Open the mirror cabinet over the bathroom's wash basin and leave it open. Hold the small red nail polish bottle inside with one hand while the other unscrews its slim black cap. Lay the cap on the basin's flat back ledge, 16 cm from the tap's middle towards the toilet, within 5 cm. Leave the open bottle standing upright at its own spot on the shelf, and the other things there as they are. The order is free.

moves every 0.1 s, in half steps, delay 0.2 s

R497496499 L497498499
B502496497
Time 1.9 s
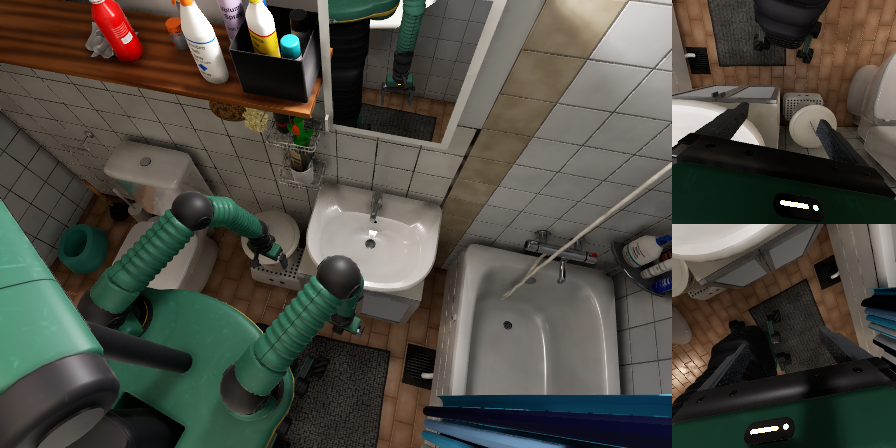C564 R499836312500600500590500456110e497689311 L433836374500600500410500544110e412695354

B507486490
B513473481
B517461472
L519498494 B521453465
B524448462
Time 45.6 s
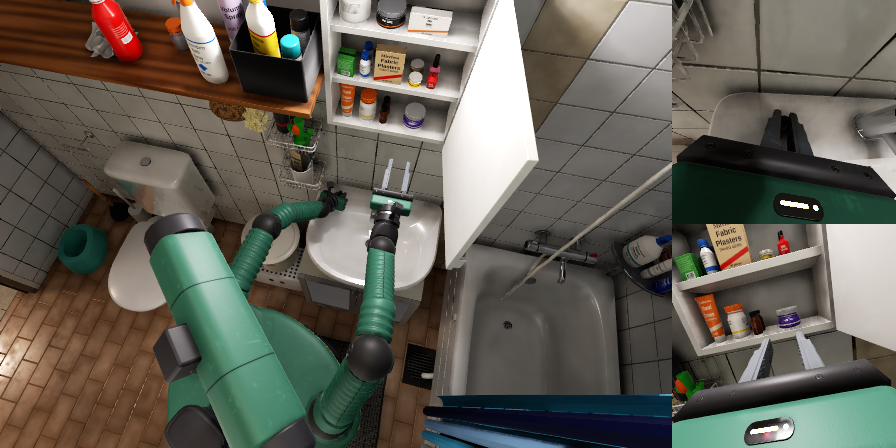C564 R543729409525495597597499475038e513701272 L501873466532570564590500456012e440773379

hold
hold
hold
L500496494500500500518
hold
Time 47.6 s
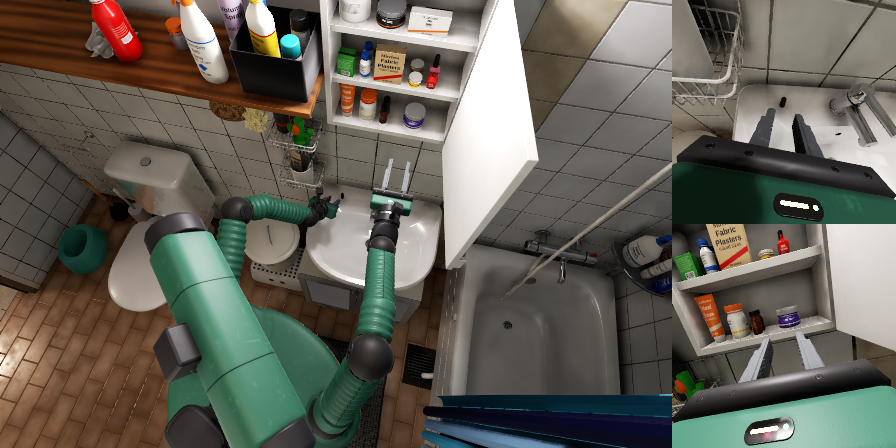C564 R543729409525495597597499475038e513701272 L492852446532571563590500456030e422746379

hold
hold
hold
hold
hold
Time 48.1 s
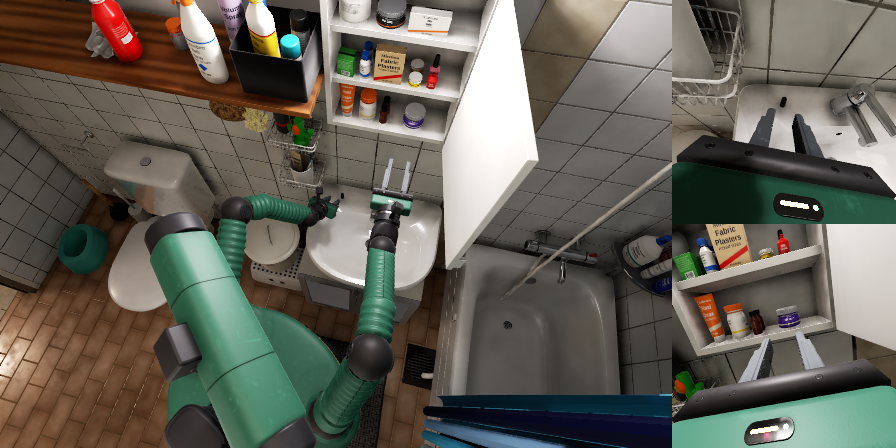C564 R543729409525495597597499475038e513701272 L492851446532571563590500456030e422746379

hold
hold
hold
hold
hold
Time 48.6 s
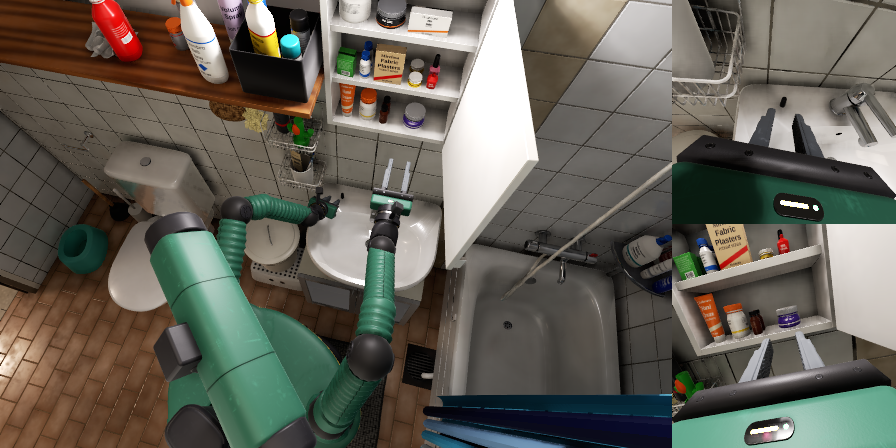C564 R543729409525495597597499475038e513701272 L492852446532571563590500456030e422746379

done
